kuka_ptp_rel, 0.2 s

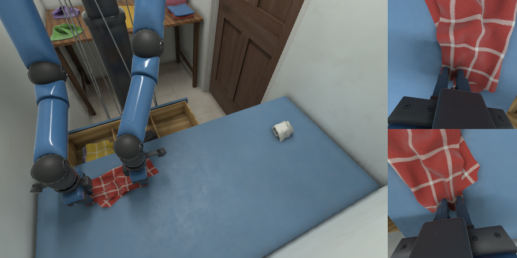R joints 5 16 68 0 -84 -93, 530 -253 764, 1 0 -100, 100 -4 0, 19. L joints -31 37 34 0 -72 -68, 540 -59 764, 0 0 -100, -99 15 0, 19. Torso joints 727. Base. Camera 868 -17 1444, -55 27 -79, 41 91 2

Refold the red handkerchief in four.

R: PTP_REL {A1 -0.11, A2 0.89, A3 -1.50, A4 0.01, A5 0.62, A6 0.10}
R: GRIP(24.9)
L: PTP_REL {A1 -0.03, A2 1.84, A3 -3.54, A4 -0.50, A5 1.67, A6 0.21}
L: GRIP(25.1)
